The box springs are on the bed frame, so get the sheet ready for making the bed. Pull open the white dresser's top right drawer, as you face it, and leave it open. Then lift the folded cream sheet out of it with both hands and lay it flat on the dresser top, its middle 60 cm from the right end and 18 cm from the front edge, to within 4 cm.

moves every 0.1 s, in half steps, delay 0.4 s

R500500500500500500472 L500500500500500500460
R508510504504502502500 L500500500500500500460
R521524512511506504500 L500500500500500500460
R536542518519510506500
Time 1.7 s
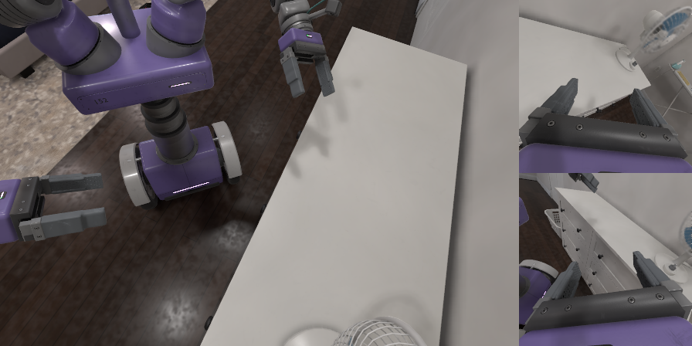C563 R439607287588536532546456423094e363541323 L536606349528541413420460455094e499513422

R547554523526514508500 L500500500500500500460
R554562525530516510500 L500500500500500500460
R555562527531518512500 L500500500500500500460
R555562527531518512500 L500500500500500500462
R553562528531516512500
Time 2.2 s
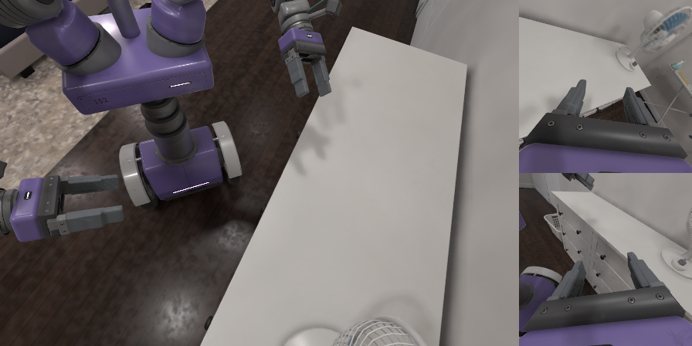C563 R447615290588535531542469415066e366544320 L536606349528541413420460455053e499513422

R552562526531516512500
R552560526531518512500
R551558525530518510500
R551558525530518510500
R551560525533518511500
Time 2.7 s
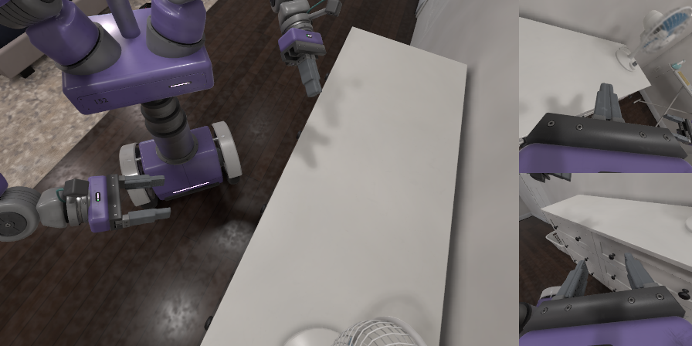C563 R463634298589536527528503404066e375553315 L536606349528541413420460455000e499513422

R551560525533516511500
R551560525530516510500
R551560525530518510500
R552560526531518512500
R554560525531516512500
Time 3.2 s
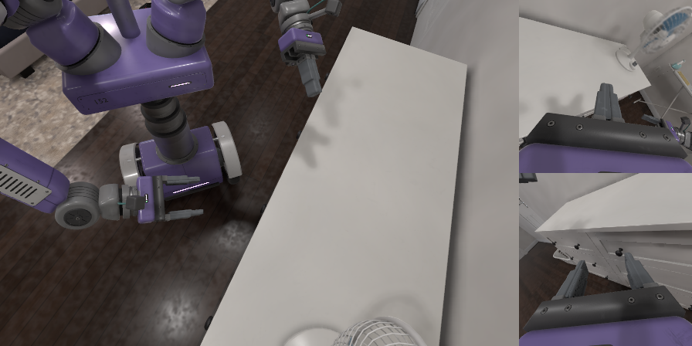C563 R475648304590537524513532406066e384566311 L536606349528541413420460455000e499513422

R555562524531516512500
R558564524530518510500
R558564521530518510500
R559564519530516510500
R560560507527514510500
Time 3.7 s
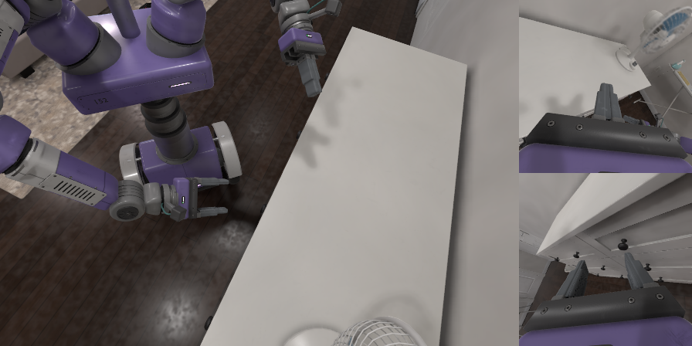C563 R490665311589539522494558419066e396581310 L536606349528541413420460455000e499513422

R564556495524514509500
R559546486518512507500
R550532483511508504500
R540522480505504504500
R536516481
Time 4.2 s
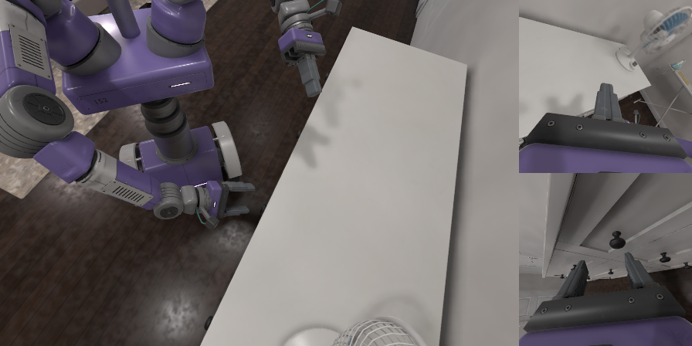C563 R507682314589542520478576439066e412597316 L536606349528541413420460455000e499513422

R525510486
hold
R502500499
hold
R500500500500500500460
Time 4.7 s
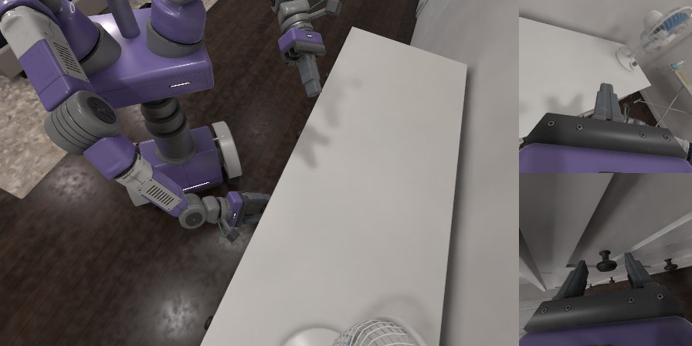C563 R518688310588543519474579444066e423607325 L536606349528541413420460455000e499513422

R500500500500500500460
R500500500500500500460
hold
hold
R500500500500500500460
R500500500500500500463
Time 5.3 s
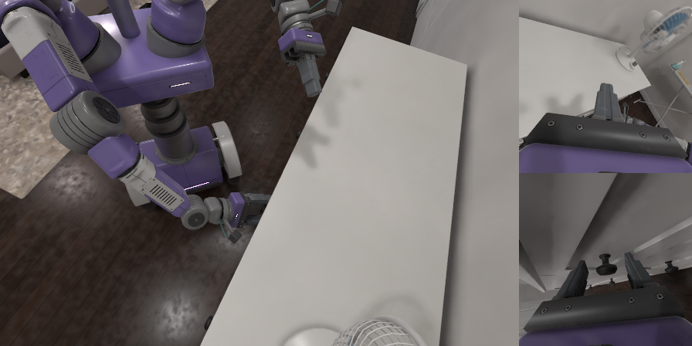C563 R518688310588543519474579444065e423607325 L536606349528541413420460455000e499513422

hold
hold
R489498506
R471498514
R443498527
R415498541
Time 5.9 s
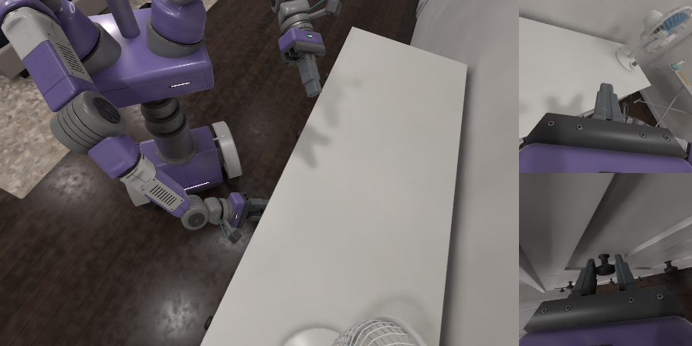C563 R517688310588543519473579444034e423607325 L536606348528541413420460455000e499513422

R399498548e418468454
R397498549e419478461
R399498548e416486468
R395498550e416490475
R393498550e418490481
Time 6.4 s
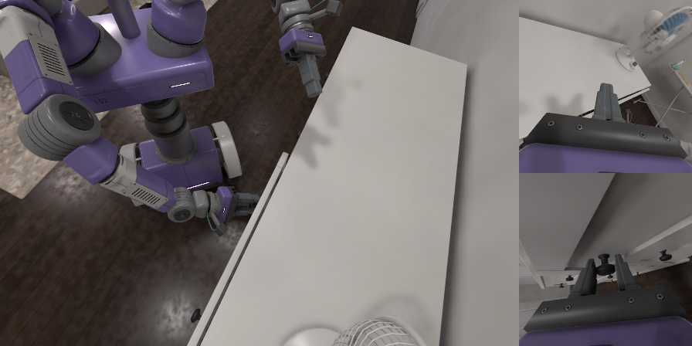C563 R501688318588544517473578444034e410601316 L536606348528541413420460455000e499513422

R394498552
R395498550
R395498550
R394498549
R394498549
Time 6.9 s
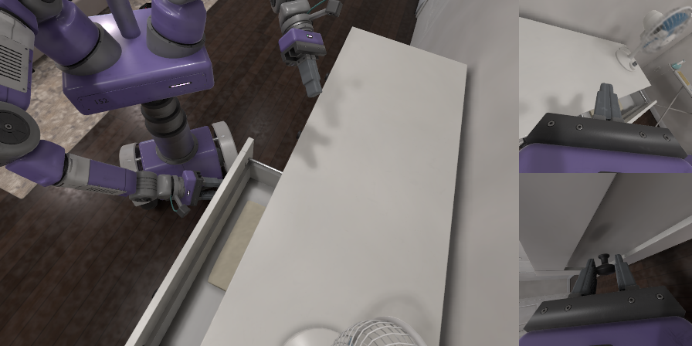C563 R478688328588544517472578444034e388598310 L537606348528541413420460455000e499513422

R400498547
R409498542
R426498535
R443498527
R463498517
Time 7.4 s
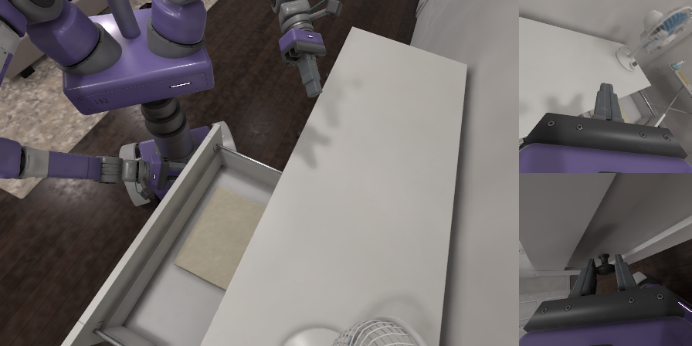C563 R450688341588544518472578444034e369597310 L537606348528541413420460455000e499513422

R480498510
R489498506
hold
R491498504502498499512
hold
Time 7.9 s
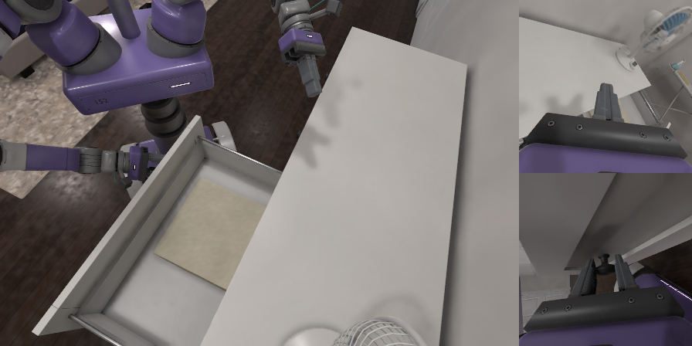C563 R441688346588543518473578444034e361597311 L537606348528541413420460455000e499513422

hold
hold
hold
R490494493498500501500 L496512495504500505500
R472482483494498505500 L490526487507498510500
R460460473489496508500 L480542480512498516500
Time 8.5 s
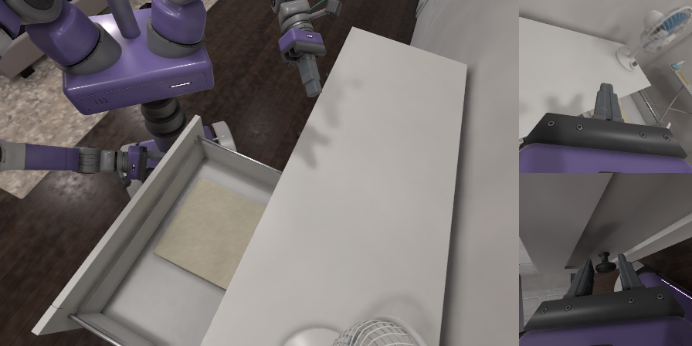C563 R440688346588543519474579444046e361597312 L536606349528541413420460455000e499513422

R458436464485496514500 L472558476517498522500
R469418461482496516500 L468566474519496526500
R480408463480494517500 L466570475522496526500
R489406461480494517500 L462570476524496525500
R492408456480494517500 L460570477525496524500
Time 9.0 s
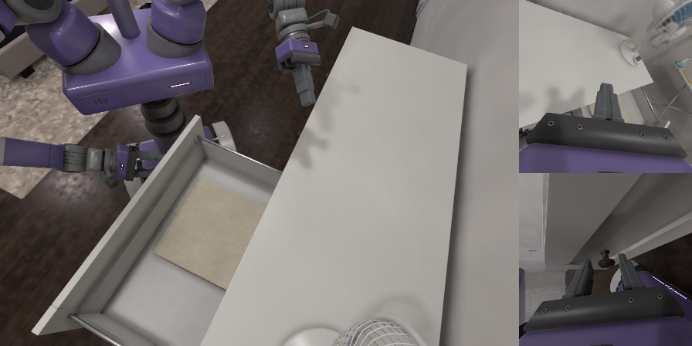C563 R431677339584552516469571436046e358582311 L532616344523553418427454450000e503515418

R500418443479494516500 L458568481526494521500
R509430426479494516500 L456566485528494517500
R518450410480494517500 L456564491531494515500e492514426
R524466402482494516500 L455560493533494511500e473510413
R529480399482496513500 L456556495532492506500e453508403
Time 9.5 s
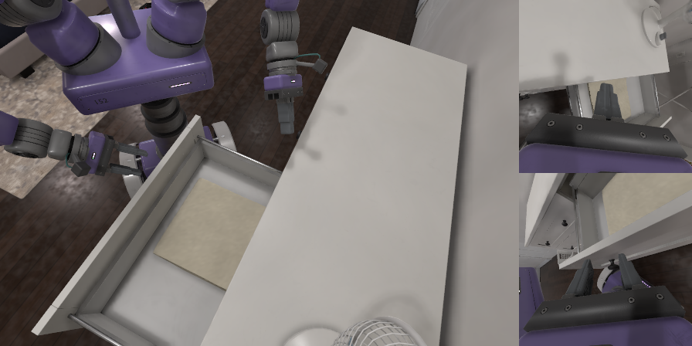C563 R429655328575565510463553424046e360546321 L522633338513572432439452437000e510521405

R531490397484498512500 L460550497532490503500e428508397
R534500398487498512500 L464542499533490498500e404508394
R535506397487496512500 L467534499531490492500e387510402
R538514400487496510500 L470524500529488489500e374514414
R539522401487498510500 L474514499527488482500e367518432
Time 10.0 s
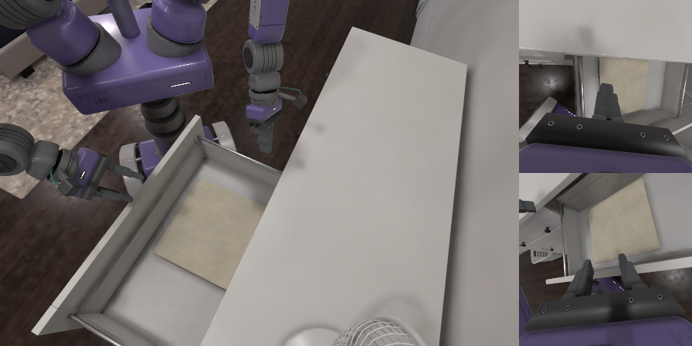C563 R436646302565576501461534415046e373535326 L510650337510590457448468421000e500525381

R540536406487498510500 L479508496523488478500
R541548415487498510500 L481510494520486477500
R541564427489498508500 L482524493519486478500
R539578439492500506500 L484548495516488481500
R539588451494500505500 L486570498513490488500
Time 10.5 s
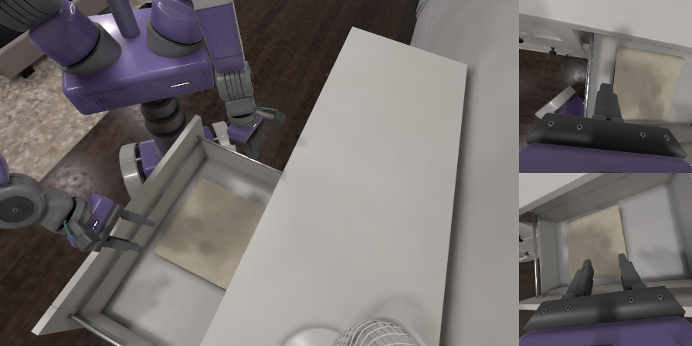C563 R446651275557582494461520410046e392544320 L503656337525595483455496411000e468529360

R536590458494500505500 L486582501512492496500
R531578467494500502500 L488576501507496500500
R520560477496500501500 L492560503506498501500
R509536486 L494536502
hold
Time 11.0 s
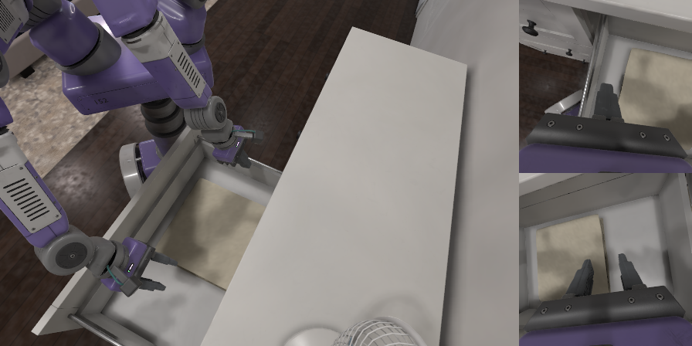C563 R458673258551585489462510408046e406568315 L499672336539592501466516407000e448547348

hold
L500500500
R500502500
hold
hold
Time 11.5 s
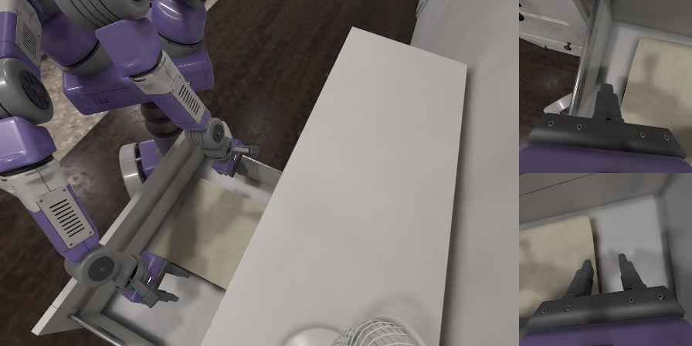C563 R460680256551585487462509408046e409579314 L498678336539592503466517407000e448555345

Le510496500
hold
hold
L500500500500498500500e513496500
Le517494500
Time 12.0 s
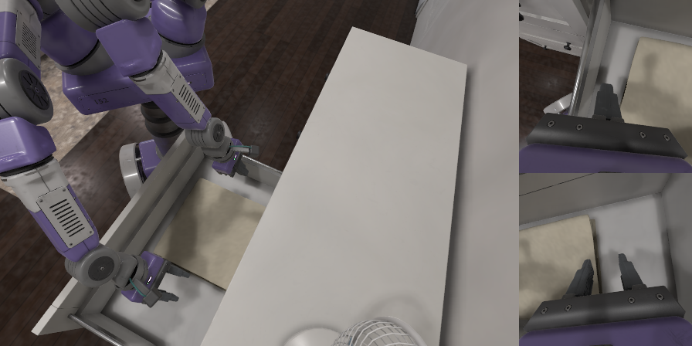C563 R460680256551585487462509408046e409579314 L498679336539592503466517408000e448555344

hold
Le517496500
Le526492501
Le536492501
Le544488502
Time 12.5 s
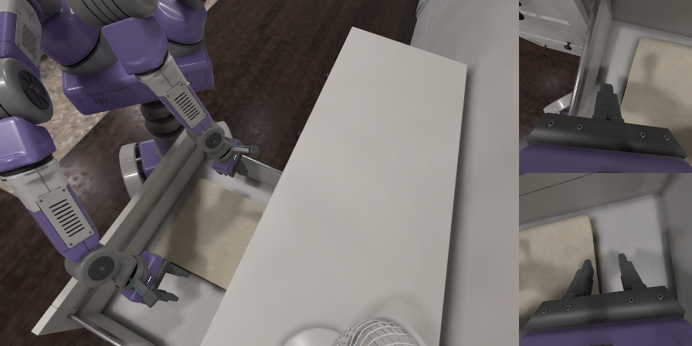C563 R460680256551585487462509408046e409579314 L498679336538592503467517407000e451554344

Le558488504
L500500500e573488508
Le583492511
Le585496514
Le588504517
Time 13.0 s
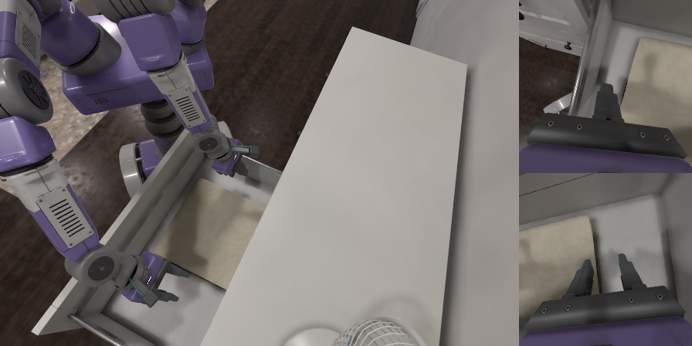C563 R460680256551585487462509408046e409579314 L498679336539592503467517407000e462552345

Le587510520
Le584516522
Le584522525
Le579528526
Le576534528
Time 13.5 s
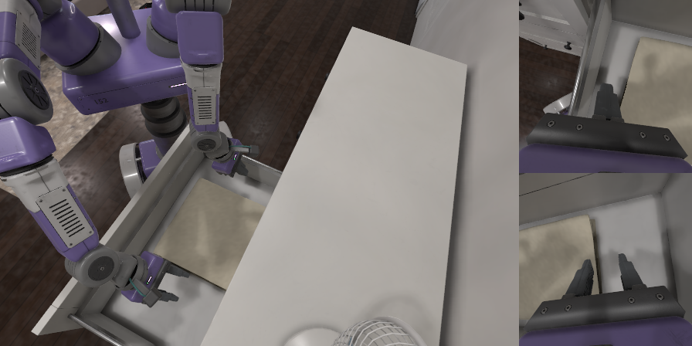C563 R460680256551585487462509408046e409579314 L498679336539592503467517407000e485552349

Le573540531
R500506500500500500460 L500506500e564544529
R500526500500500500460 L500526500e536548511
R500548500500500500460 L499548498
R500562503 L498562497
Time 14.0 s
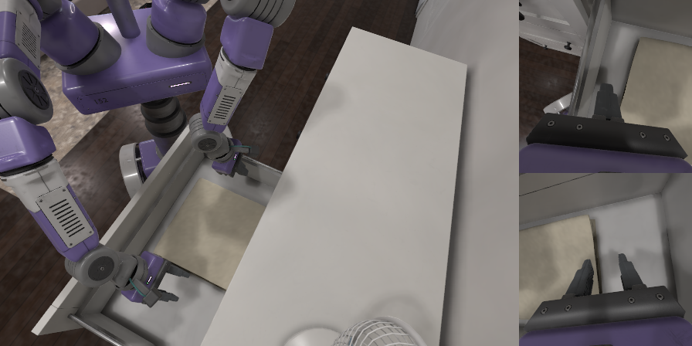C563 R460680256551585487462509408046e409579314 L498678336539592503467517407000e506560356

R502566503 L498568497
R504566505500500500464 L498566497498502501500
R502558506 L497558492494504499500
R504536512 L492538483484508499500
R506516515 L489520476476512498500
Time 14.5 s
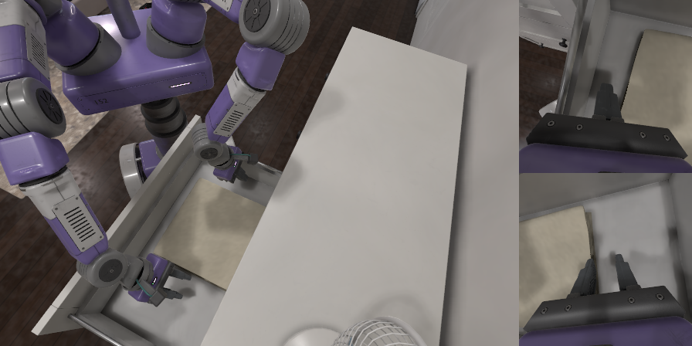C563 R460694256551585488462509408015e409591314 L498693335539592503467517407000e510574355

R508504517 L487510472472514499500
R509500516 L484506472472514499500e517528512
R507500512 L488502477476512501500e524530519
R504500509 L491500482483510500500e520526517
R507500512 L491500482490506500500e514518512
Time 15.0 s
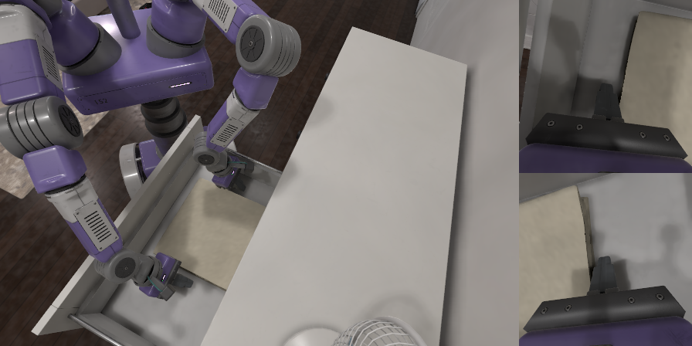C563 R462701260551585488462509408000e409599316 L495701330539591483458501409000e509583353

R509500516 L491500482e509516508
R510500517 L491498482e509512508
R512498519 L491496482497504502500e510512510
R512486519504498502500 L490484480496504505500e515500514
R510468520 L488466481498502507500
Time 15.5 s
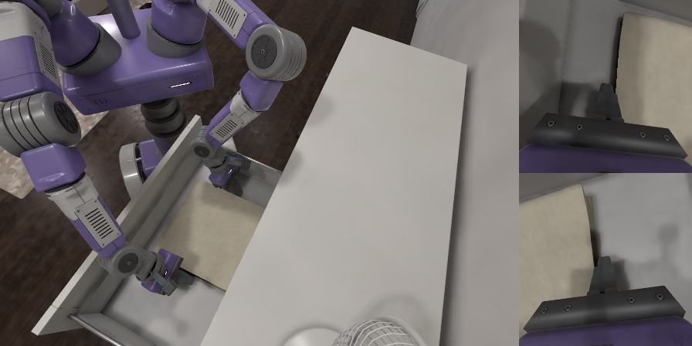C563 R462701261550585486461508408000e410596315 L494701328539588473454493411000e514589357

R511442522508496504500 L490440483499502508500
R510426523510496507500 L485420484501502512500
R508412524511496512500 L482406486502502516500
R503406530514496515500 L479398488504502519500
R498402534515496516500 L474396495504502519500
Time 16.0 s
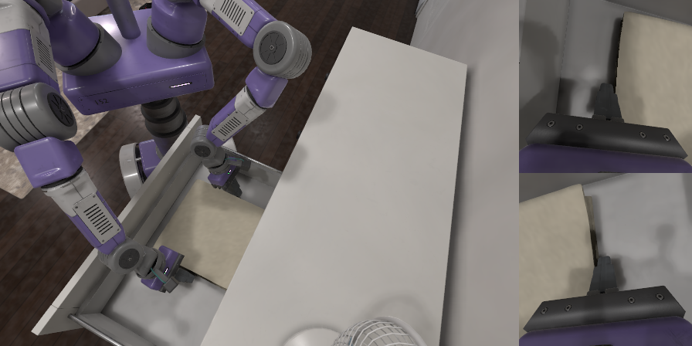C563 R462692262547587487461507408000e412588315 L493693326535590474455492411000e517586360

R491404542515498516500 L466400501504504519500
R479414553512498513500 L456408511502504516500
R471420561 L450414520
R481418564505496496500 L455412523493502500500
R498414564503496490500 L474408522491502494500e481426534
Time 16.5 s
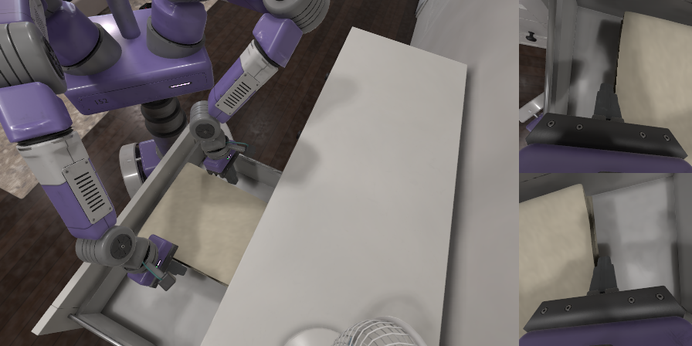C563 R459670266534594493460508409000e420564323 L489670328522596481456493410000e519561368

R520414557500496487500 L496408515490502490500e481426544
R536420548501496484500 L512414506489504488500
R536436538502496486500 L512432499490504490500
R529454533503496490500 L505450494491502492500
R522478526 L500472490
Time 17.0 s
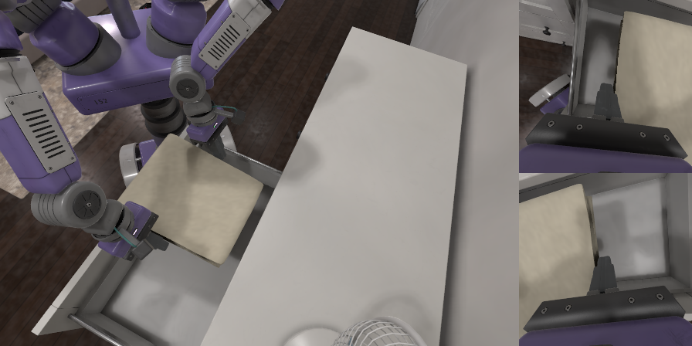C563 R454648278536593491460506409000e414540332 L483648337524595480456492410000e515541377

R516492521505496496500 L496486488
hold
hold
R511498514 L497494490
R530496513502498493500 L517494490493504498500
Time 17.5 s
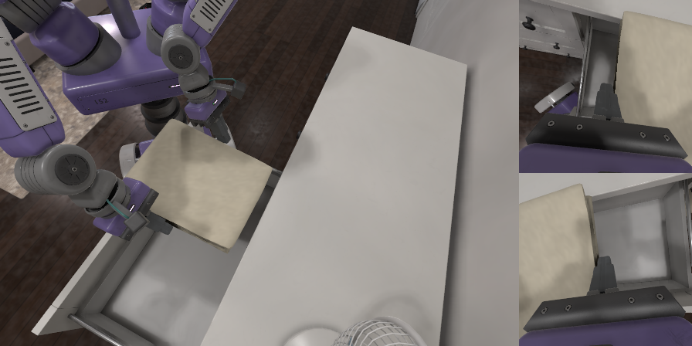C563 R459638281541590489460507408000e411532336 L486638338530593477456492411000e512532384

R552494513500500490500 L542492489492504493500
R576492515498500487500 L567488490492506489500
R596490516496500481500 L590486490488506484500
R610490518494500479500 L604486492487506482500e516490548
R614488515494502479500 L608486492488506481500e517494547
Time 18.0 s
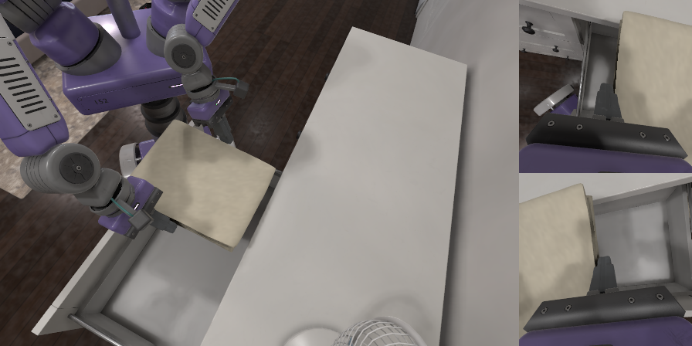C563 R463637282544589488460508409000e411533336 L490638338532591475454492411000e512531386

R616486516492502479500 L612486494487508480500
R615488517492502479500 L611486495486508481500
R612488519492502479500 L608484497487506482500
R610486520493500480500 L607484500488506481500
R608486522493500480500 L604486500490508483500
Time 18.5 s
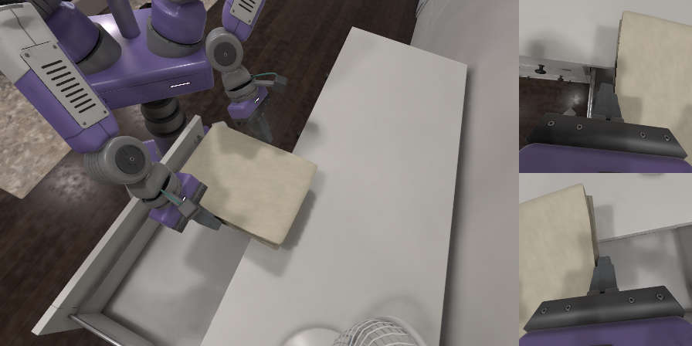C563 R490635283558579479458507409000e417538334 L519635337545582466449492414000e516529398

R608486524494500482500 L602486504488508484500
R606486526494500482500 L598486504489506486500
R606486528494500482500 L598488507489506486500
R602492526495500484500 L596492506490508487500
R599496526494500485500 L594496505490508487500
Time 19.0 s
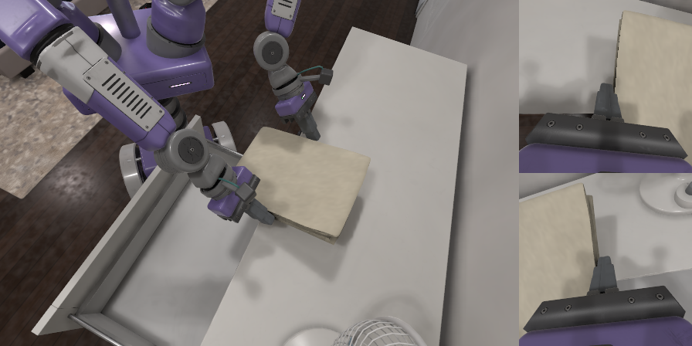C563 R517633286569567471457506410000e423550331 L548633339556571456444493417000e520530408

R586504526495500486500 L578504504492506489500
R569512519497498490500 L560512500494504492500
R551524512498498494500 L542524493494504495500
R539534509499498496500 L528536491
R529546506 L517544490
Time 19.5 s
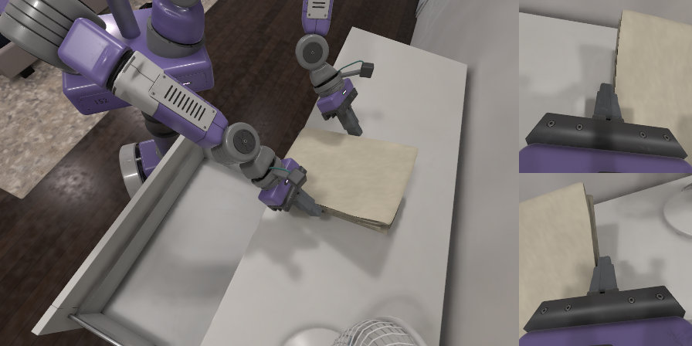C563 R542633290576556465455506411000e435566333 L574633342562560449441493420000e526537415

R522550503 L512546486
R514544495 L511544492
R507536490500496497500 L514536502499502498500
R500524483497500500500 L515522514500500497500
R486510468496506501500 L520508530504494495500
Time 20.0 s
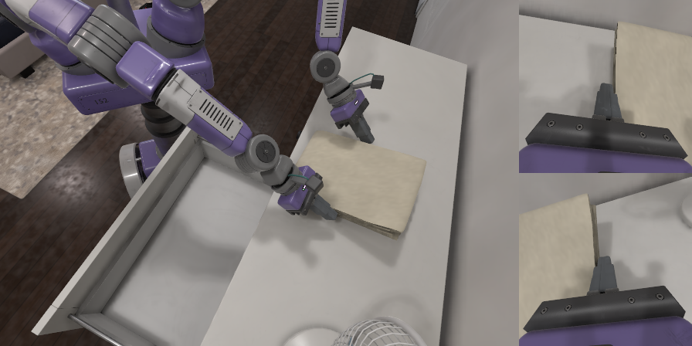C563 R550644289577553464454506411000e445580342 L583643342563558448440493420000e534549416

R476502461494510502500 L525500541506490495500
R475500456494512502500 L527502542508490497500
R485500474497508502500 L519500526
L507500510502496499500
hold
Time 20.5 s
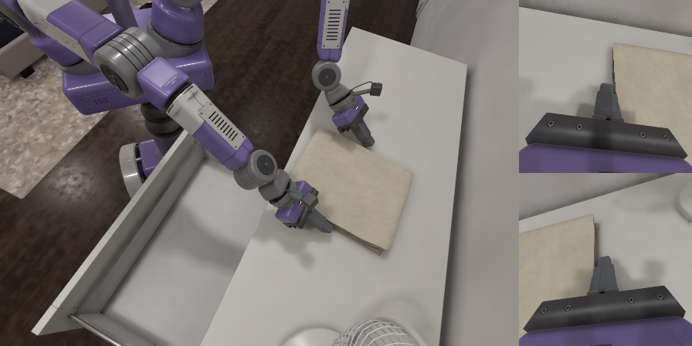C563 R547649282575553460451503413000e446587343 L588649348566558452443497418000e536554417

hold
R488482494500500500540 L496480511500500500540
R478460491500500500540 L493458520500500500540
R468442494501500502540 L485444526501500502540
R451440504502496506540 L468440534504496509540
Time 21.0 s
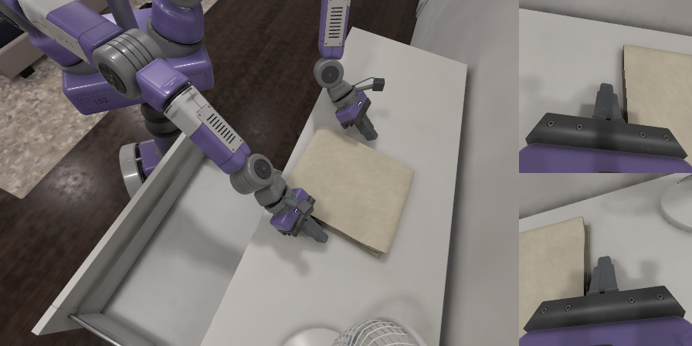C563 R545649279573553457448501414000e446587344 L590649351568558456446499416000e536553418

R437436512506492511540 L453440545509492516540
R426440518508490514540 L439442548513492520540
R418446521508492517540 L434446549514490525540
R417452522509492518536 L431450549515488526540
R422456519509494516500 L435454543515490524529
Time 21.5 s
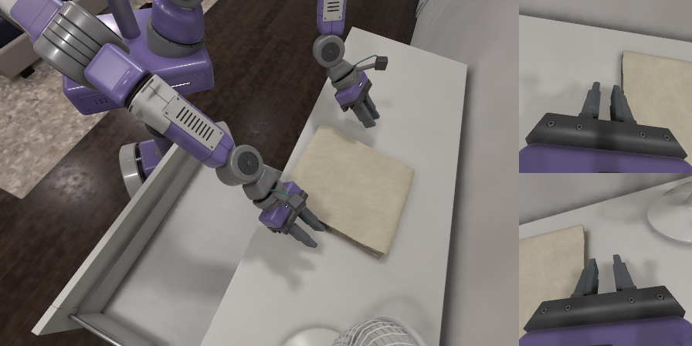C563 R535635279572557459450500413044e434566333 L584635360566563460449499414036e526536422

R434462515508496514500 L446462535512492519500
R453476510506496511500 L464474522508494514500
R479490506 L483490510
hold
hold
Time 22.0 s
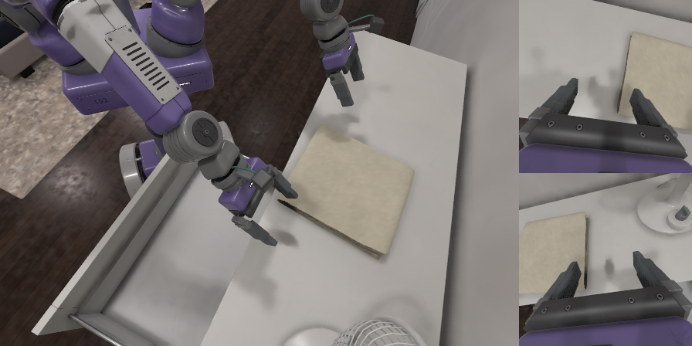C563 R514622284566569469457500410094e429540343 L567622372554580474457500410094e504516421

hold
hold
R499500498
hold
hold
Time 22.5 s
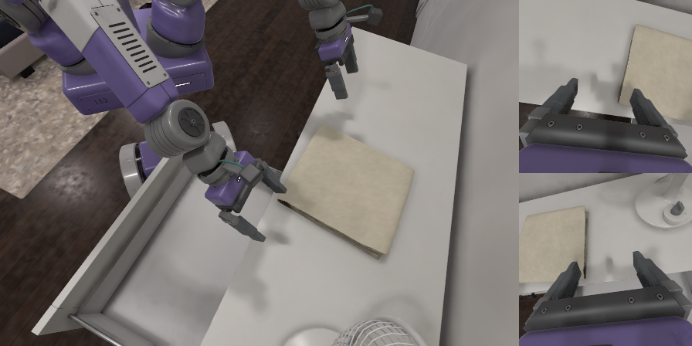C563 R512620285564571470458500409094e429538345 L565620373552582476458500409094e501514421

hold
hold
hold
hold
hold
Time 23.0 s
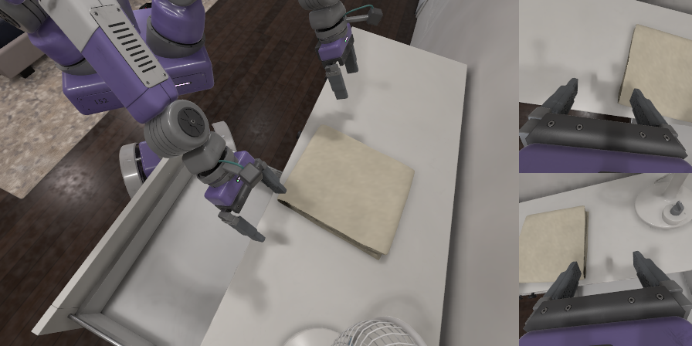C563 R512620284564571470458500409094e429538345 L565620373552582476458500409094e501514421

hold
hold
hold
hold
hold
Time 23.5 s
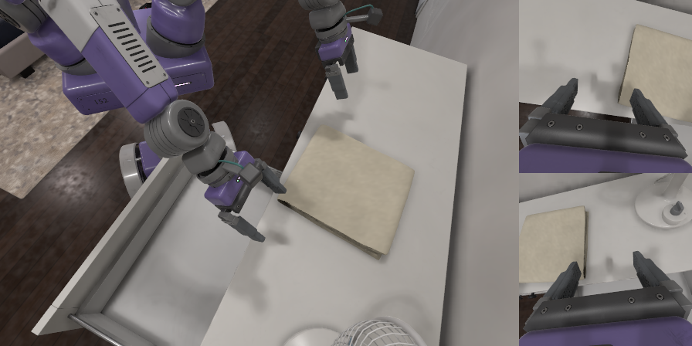C563 R512620284564571470458500409094e429538345 L565620373552582476458500409094e501514421

done
